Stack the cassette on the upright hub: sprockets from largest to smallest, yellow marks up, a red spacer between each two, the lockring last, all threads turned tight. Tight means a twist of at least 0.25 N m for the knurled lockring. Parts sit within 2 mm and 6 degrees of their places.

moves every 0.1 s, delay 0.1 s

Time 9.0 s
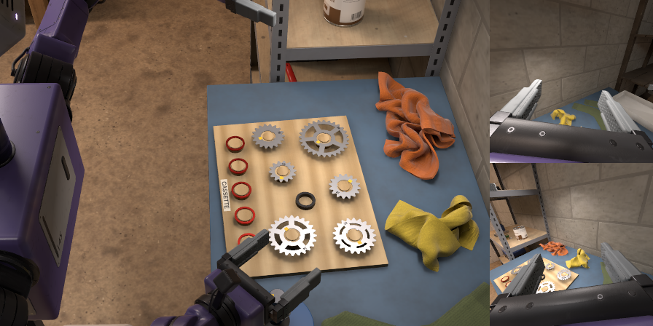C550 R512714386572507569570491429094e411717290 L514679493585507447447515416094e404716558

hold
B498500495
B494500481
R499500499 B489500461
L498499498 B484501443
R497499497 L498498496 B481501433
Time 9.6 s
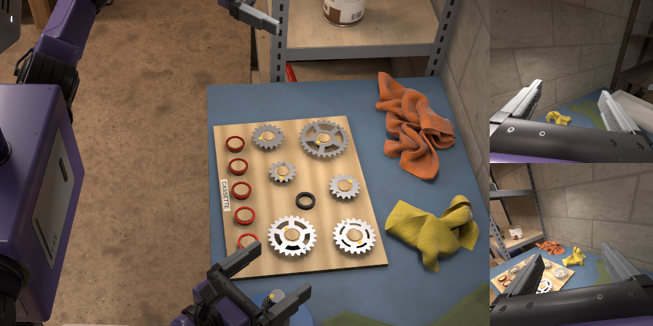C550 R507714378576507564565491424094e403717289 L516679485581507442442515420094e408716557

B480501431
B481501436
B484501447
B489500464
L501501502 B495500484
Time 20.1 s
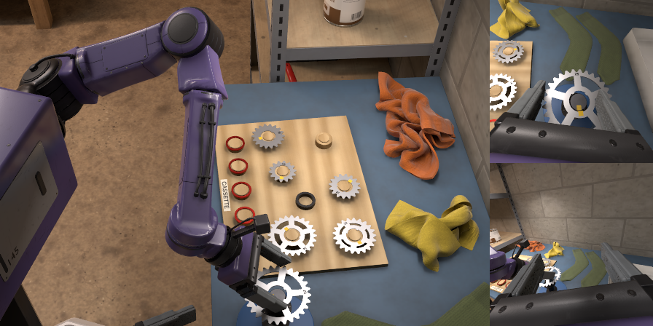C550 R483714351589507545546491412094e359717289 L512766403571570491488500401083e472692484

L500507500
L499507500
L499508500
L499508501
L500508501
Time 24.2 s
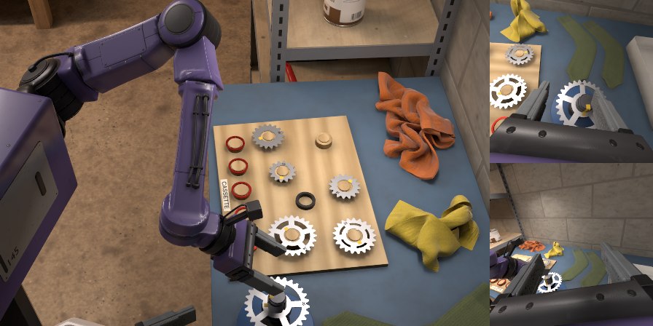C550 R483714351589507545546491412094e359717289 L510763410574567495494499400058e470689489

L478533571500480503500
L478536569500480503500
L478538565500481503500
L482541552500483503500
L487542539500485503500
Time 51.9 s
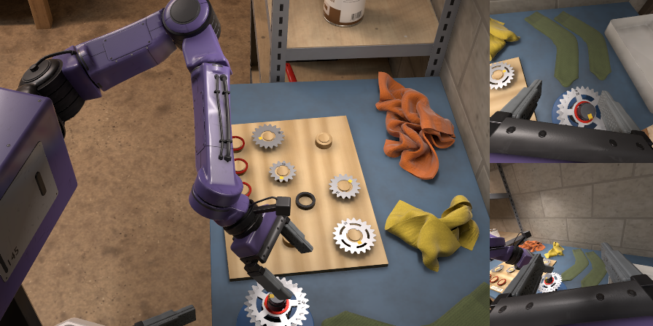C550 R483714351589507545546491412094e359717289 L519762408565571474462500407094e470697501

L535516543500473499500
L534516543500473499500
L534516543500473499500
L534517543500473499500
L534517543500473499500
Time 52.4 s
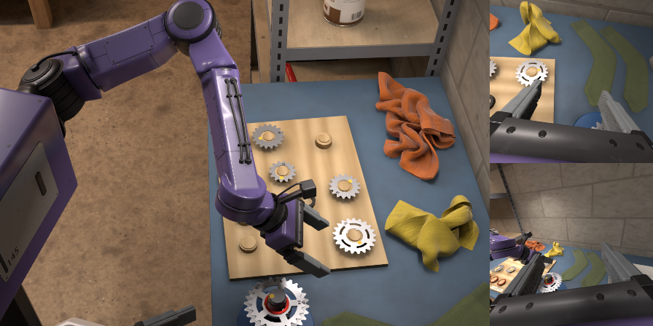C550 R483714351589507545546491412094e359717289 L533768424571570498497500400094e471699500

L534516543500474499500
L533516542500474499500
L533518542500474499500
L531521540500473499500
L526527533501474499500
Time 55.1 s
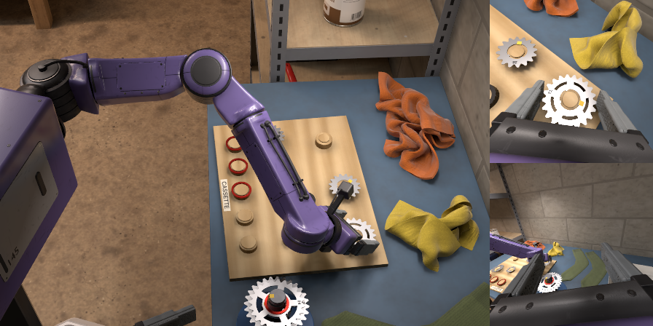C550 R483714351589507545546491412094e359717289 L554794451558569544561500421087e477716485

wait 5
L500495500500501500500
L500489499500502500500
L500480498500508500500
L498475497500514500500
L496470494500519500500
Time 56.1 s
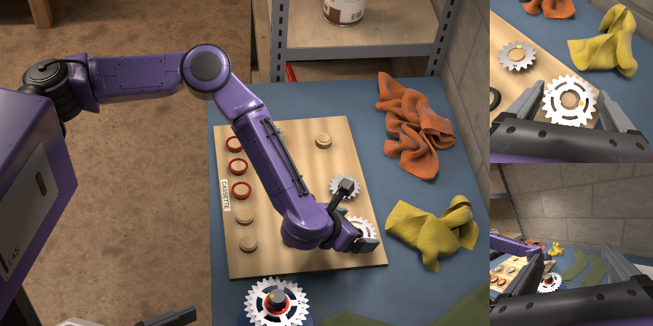C550 R483714351589507545546491412094e359717289 L554790450559569541558500418087e477714487

L492469489500523500500
L488470484500525500500
L485472479500526500500
L482476476500526500500
L480478474500526500500
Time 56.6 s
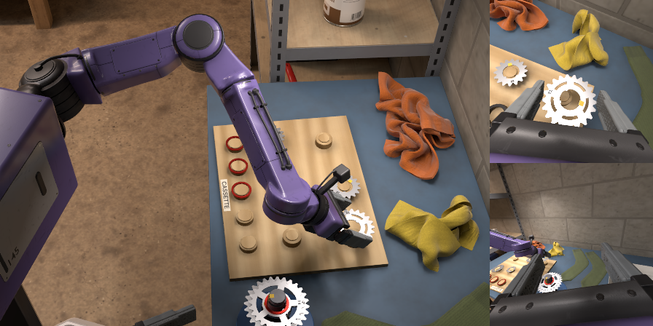C550 R483714351589507545546491412094e359717289 L550779445569569521530500405087e474706498

L479480474500526500500
L479480474500526500500
L479480474500526500500
L479481473500526500500
L478481473500526500500
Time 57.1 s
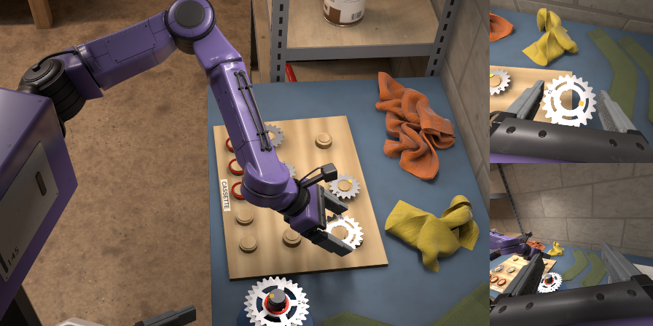C550 R483714351589507545546491412094e359717289 L542771435572569497495500400087e470702507

L478482473500526500500
L478482473499526500500
L477483472499526500500
L477484472500526500500
L476485471500526500500
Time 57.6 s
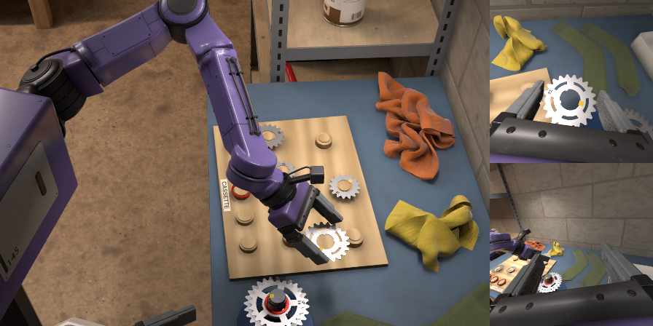C550 R483714351589507545546491412094e359717289 L534764425567569472462500408087e466701513

L476487471500526500500
L475490471500526500500
L475491471499526500500
L474493471499526500500
L474495470499526500500
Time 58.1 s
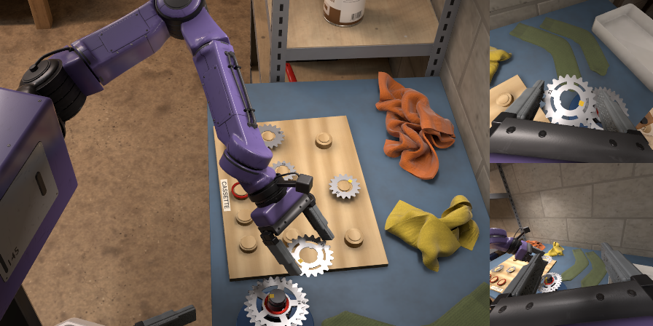C550 R483714351589507545546491412094e359717289 L524760414553569451433500426087e465700515

L474498470500526500500
L474500470500527500500
L474501471500526500500
L476507474500526500500
L479513478500525500500
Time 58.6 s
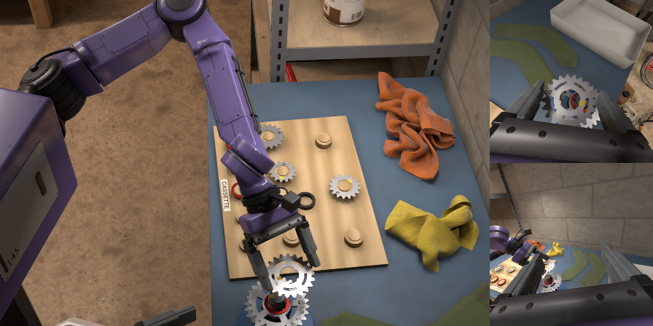C550 R483714351589507545546491412094e359717289 L514759402534569436411500454087e466700513

L485518485499521500500
L491518491499516500500
L496513496
hold
hold
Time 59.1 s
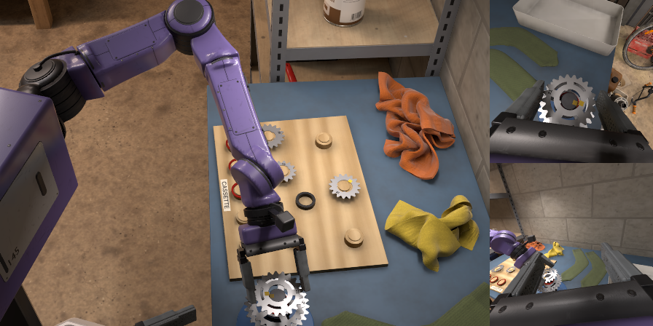C550 R483714351589507545546491412094e359717289 L510765397518569430403500475087e469706511

hold
hold
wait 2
L500502500
L500504500
L500506500
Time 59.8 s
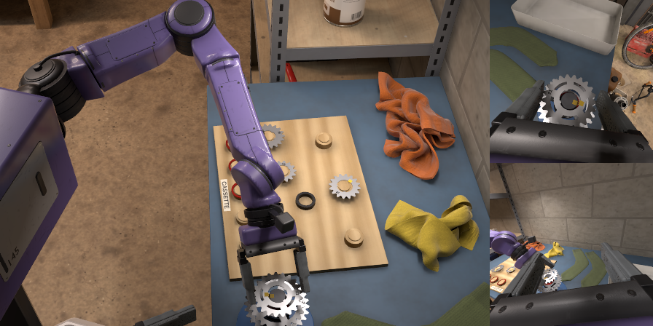C550 R483714351589507545546491412094e359717289 L510766397517569430403500476087e469706511

L500507500
L500507501
L500508501
L500508501
L500508500
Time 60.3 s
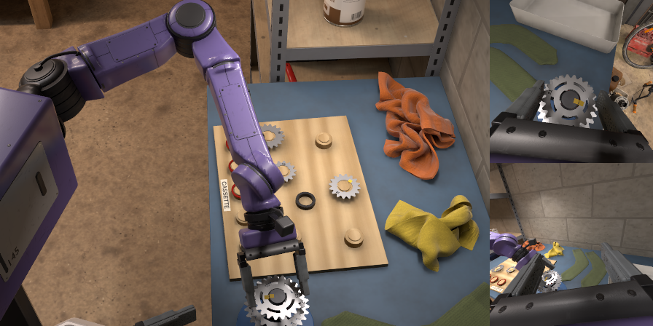C550 R483714351589507545546491412094e359717289 L510768397517569430403500476087e469707510

L499507500
L499507500
L500507500
L500508500
L500508500500501500500
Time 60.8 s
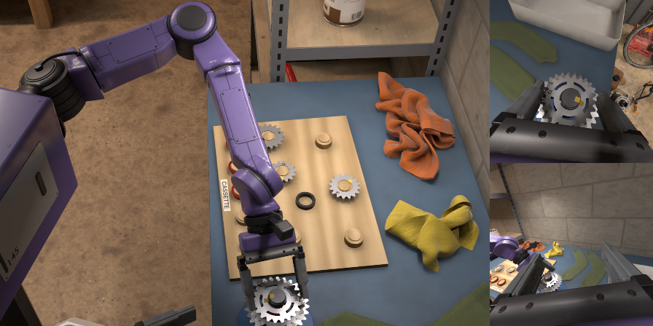C550 R483714351589507545546491412094e359717289 L510772397517569430403500476087e470708510

L500507500
hold
hold
hold
L500500500500500500510
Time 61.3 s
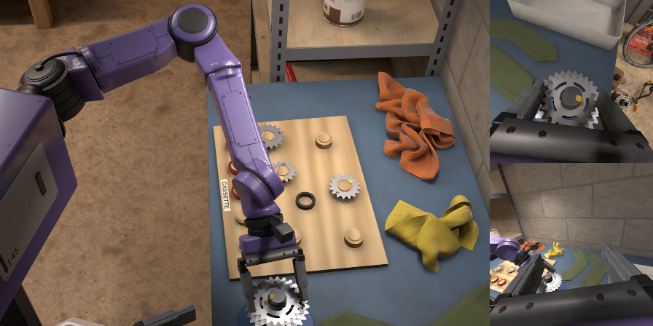C550 R483714351589507545546491412094e359717289 L509773397517569429403500477087e470710510

L500499500
L500492500
L500483500
L500470502500499500500
L499462506500498500500
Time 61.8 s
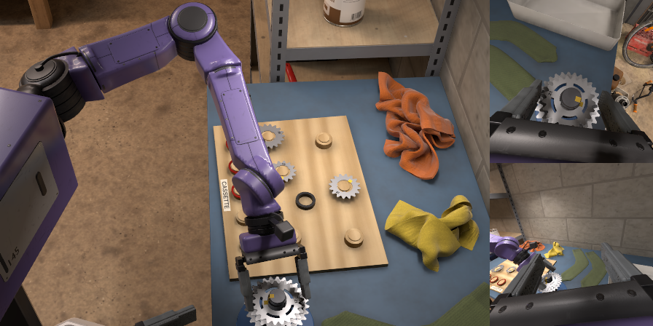C550 R483714351589507545546491412094e359717289 L510771397517569429403500477094e470709510

L496466523500495500500
L491477542499492500464
L488494559499490500500
L486506568499490500500
L485514572499490500500
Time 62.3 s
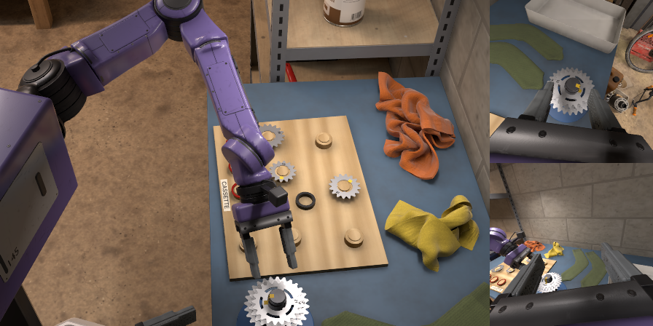C550 R483714351589507545546491412094e359717289 L507761409523568431405500468058e463705520

L485518573499489500500
L485519572499489500500
L485520572500489500500
L485520573500489500500
L484520573500489500500
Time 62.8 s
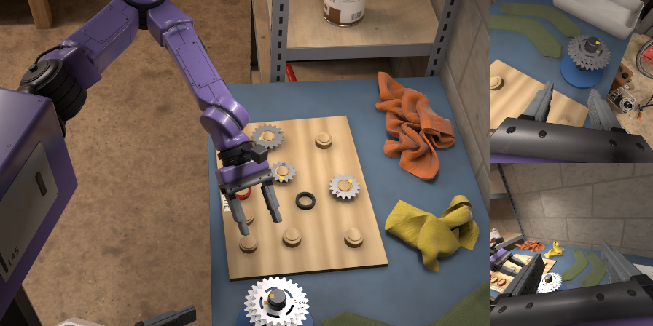C550 R483714351589507545546491412094e359717289 L502768437533567434411500455058e442715542

L484520574499489500500
L485520573499489500500
L485522572500490500500
L486525568500490500500
L489531555500491500500e444514496
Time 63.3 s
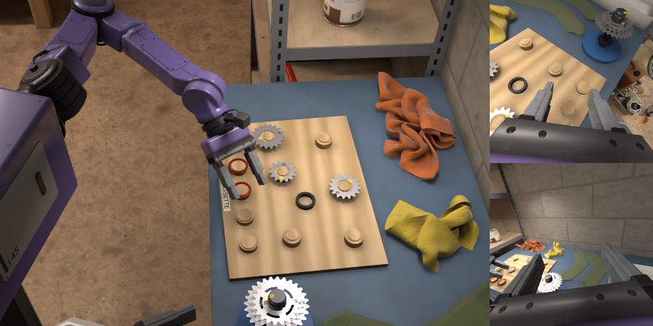C550 R483714351589507545546491412094e359717289 L496775465543566438418500443058e410732551

L492535541500492500500
L495534525501494500500
L498529514501495500500
L499519506
hold
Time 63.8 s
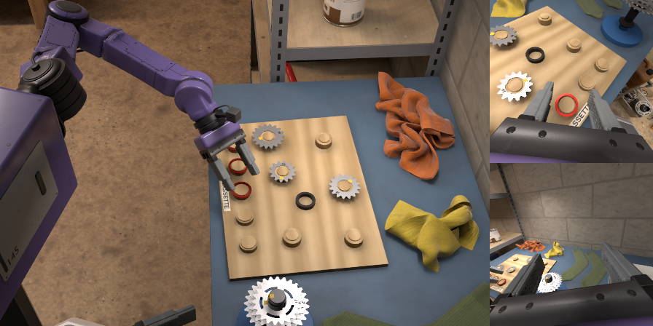C550 R483714351589507545546491412094e359717289 L494787478548566442423500436058e395736550

hold
hold
hold
L500507501
L501513501
L501516501
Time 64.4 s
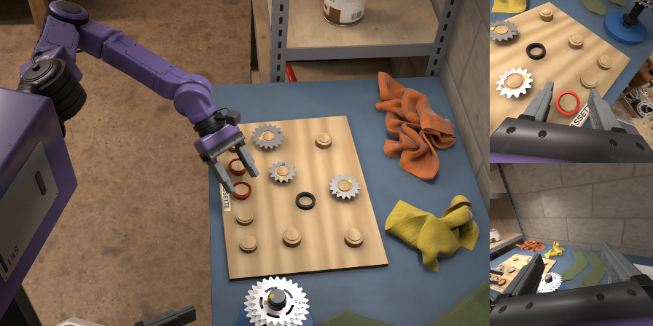C550 R483714351589507545546491412094e359717289 L494789479549566443424500435058e395736550

L501515501
L500510500
hold
hold
hold
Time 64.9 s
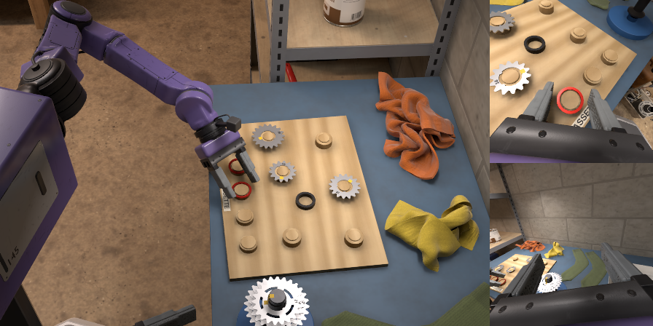C550 R483714351589507545546491412094e359717289 L494794479549566443424500435058e396736550

L500500500500500500460
L500500500500500500460
L500500500500500500460
L500500500500500500490
L500500500500500500490
L500500500500500500490
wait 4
L500494500
L500486499
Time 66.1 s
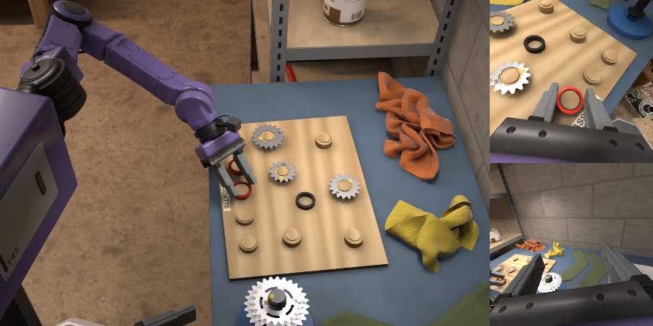C550 R483714351589507545546491412094e359717289 L494794479549566443424500435043e396736550

L501474495500501500500
L502466489
L505461475500502500500
L508461461500503500500
L511463447
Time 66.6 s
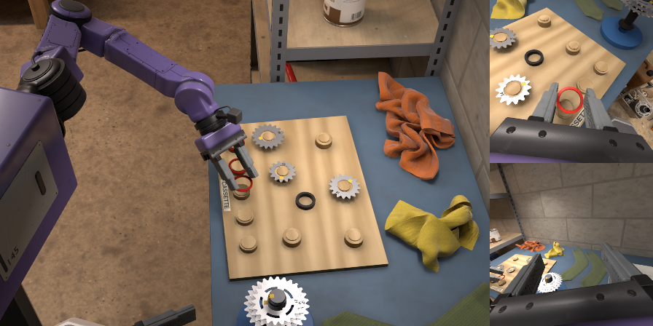C550 R483714351589507545546491412094e359717289 L495783475548566443423500436043e397736550

L513466438500503500500
L513468434500503500500
L513470432499503500500
L512470432499503499500
L513471431499503499500
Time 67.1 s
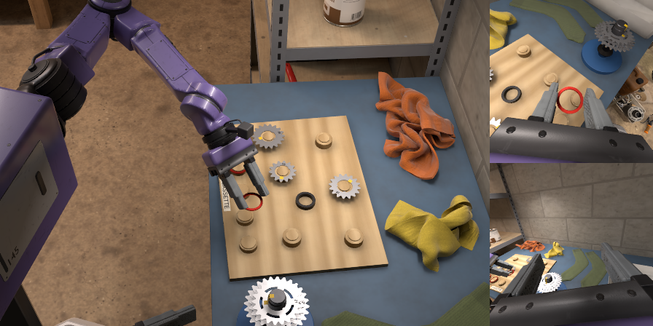C550 R483714351589507545546491412094e359717289 L500771451546567441421500439043e420728550

L513472431500503500500
L514474430500503500500
L514479428500504500500e564457448
L514483427
L513489427499504500500
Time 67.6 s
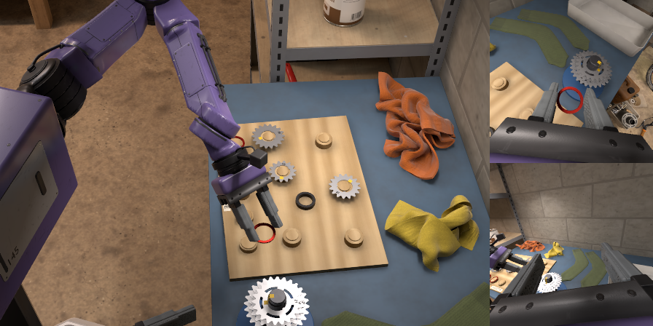C550 R483714351589507545546491412094e359717289 L505761425543567439418500442043e448708537

L513495429
L511503438499503500500
L509511450
L506517467499502499500
L504519482
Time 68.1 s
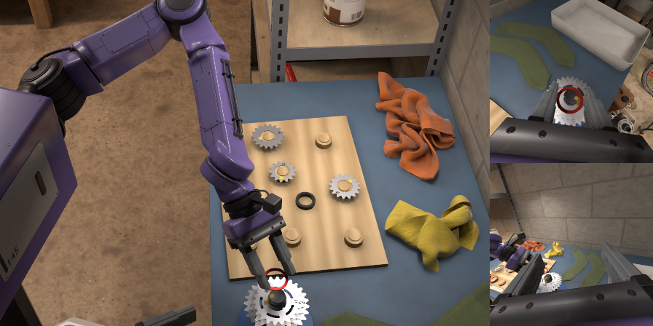C550 R483714351589507545546491411094e359717289 L509760402541567438416500445043e466700514

L502515493
hold
hold
hold
hold
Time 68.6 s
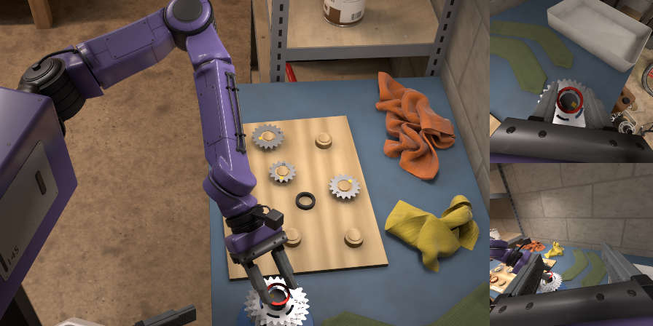C550 R483714351589507545546491412094e359717289 L510765397541566437416500446043e469703510

L500501500
L500502501
L500504501
L500506501
L500507500
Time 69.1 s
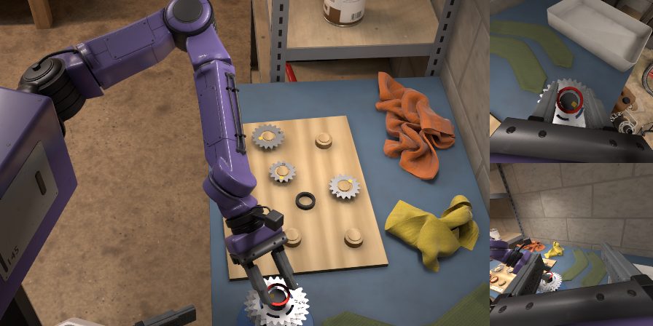C550 R483714351589507545546491412094e359717289 L510766397541566437416500446043e469703510

L500507500
L500507500
L500506500
L500507500
L500507500
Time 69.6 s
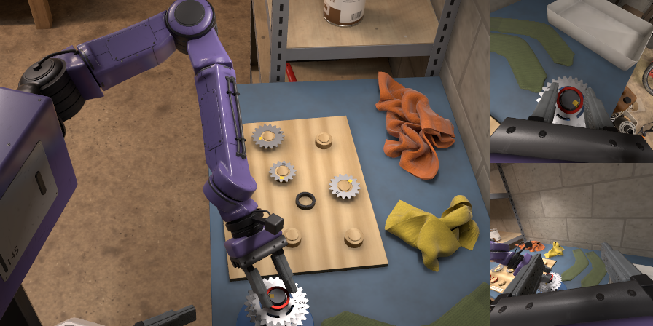C550 R483714351589507545546491412094e359717289 L510769397541566437416500446043e469705509

L500507500
L500507500
L500507500
L500507500
L500506500
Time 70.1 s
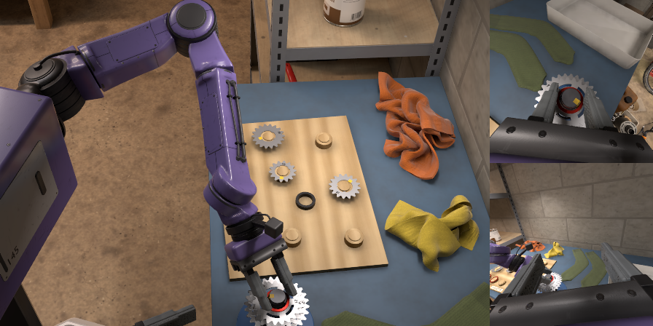C550 R483714351589507545546491412094e359717289 L510771397541566437416500446043e470706509

hold
hold
hold
L500500500500500500511
L500498500
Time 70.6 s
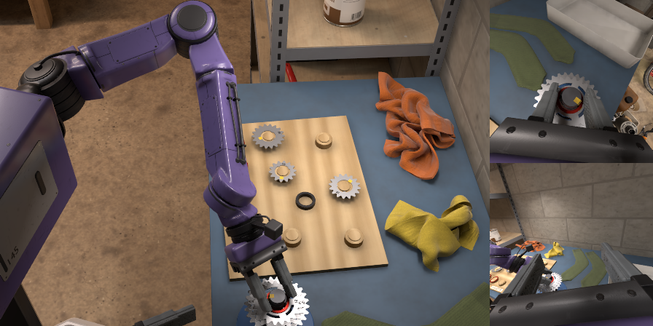C550 R483714351589507545546491412094e359717289 L510772397541566436416500446043e470707509

L500492500
L500483500
L500472502500498500500
L500465507500496500500
L500468524500491500500
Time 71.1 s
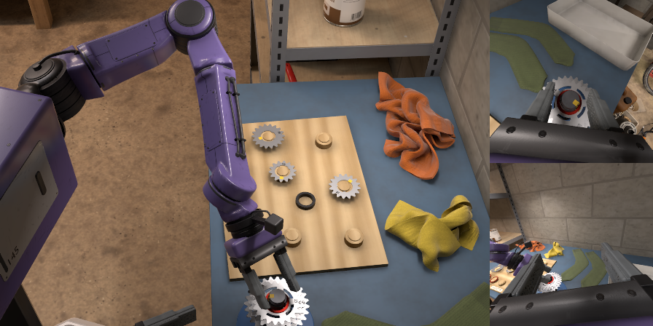C550 R483714351589507545546491412094e359717289 L510767398541566437416500445054e469705509

L500476543501487501534
L501490561501483501500
L501501571501481501500
L501509576501480501500
L501512578501480501500
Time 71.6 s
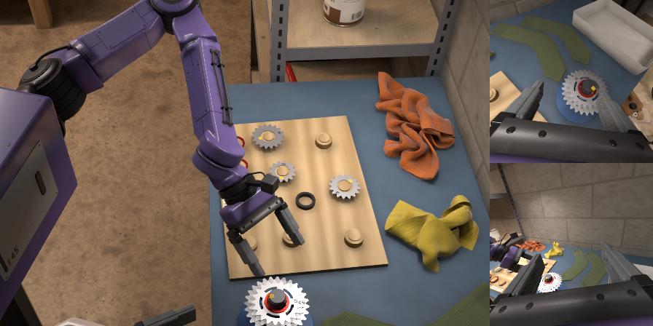C550 R483714351589507545546491412094e359717289 L511761416552566446428500431088e461702522

L500513578501480501500
L500514578501479501500
L500514579501479501500
L500514579501479501500
L500514580501480502500
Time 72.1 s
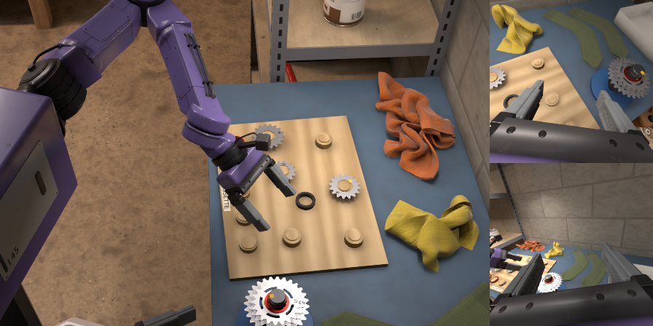C550 R483714351589507545546491412094e359717289 L511765446563567462449500414088e444712540

L499514579501480502500
L499514579501480502500
L499515580501479501500
L500515580501479501500
L500515581501479501500e446524503
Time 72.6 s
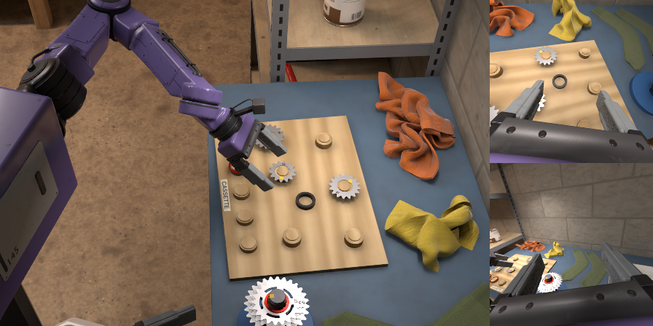C550 R483714351589507545546491412094e359717289 L511770476570569480472500404088e420728550

L500514581501479502500
L499514581501479502500
L499515579501480502500
L499518573500481501500
L499525560500483501500
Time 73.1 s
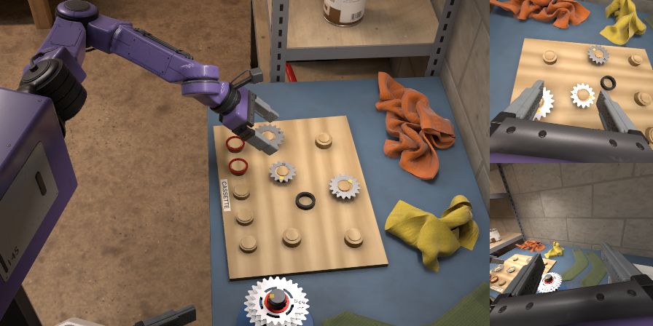C550 R483714351589507545546491412094e359717289 L511775503571570497496500400088e401736550

L499531544500485501500
L500531526501488501500
L500527513
L500518505501495500500
L500510502500498500500
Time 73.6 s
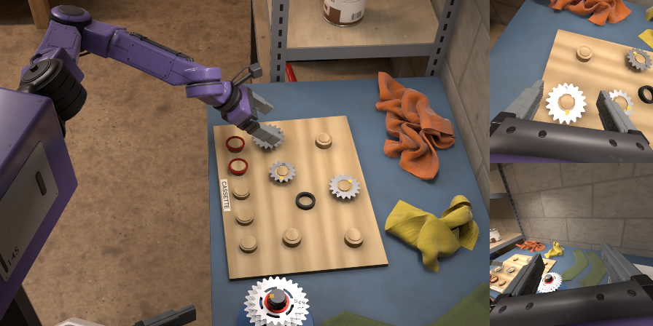C550 R483714351589507545546491412094e359717289 L510786520569571511516500401088e397739549

hold
hold
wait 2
L500506500
L499513501
L499516501
